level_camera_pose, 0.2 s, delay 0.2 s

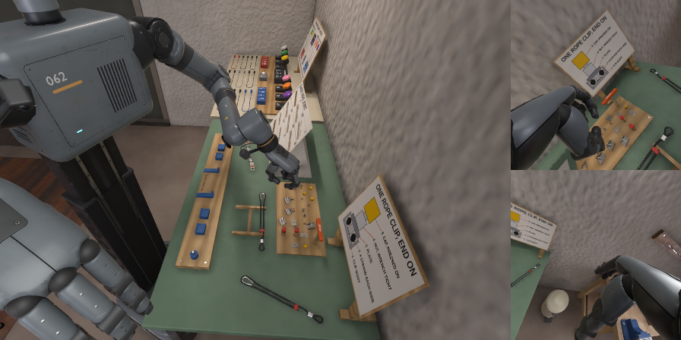R -164 263 107, 0 100 0, 88 0 -47, 96, tips 17 -13 122, 29 106 123, 6 107 125, -18 107 121. L 95 576 552, 0 100 0, -95 0 32, 5, tips 17 -30 108, 25 -61 109, 6 -43 75, -13 -40 67. Base. Camera 794, 1 68 73, 100 -2 0
R459566277500600500588500453096t500500500i500500500m500500500r500500500 L524644388500600500405500532005t500500500i500500500m500500500r500500500 B500500500

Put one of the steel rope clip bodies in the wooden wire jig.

L527668391500600499404500527005t500499500i500499500r500500501
